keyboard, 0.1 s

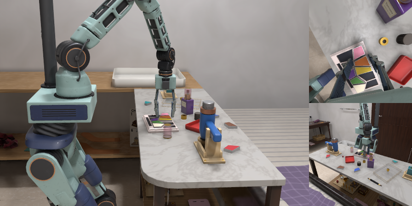R 58 494 1545, 1 100 0, 100 -1 2, 61. Base. Camera 537, 0 28 96, 100 -2 0

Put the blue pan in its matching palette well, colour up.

> r2
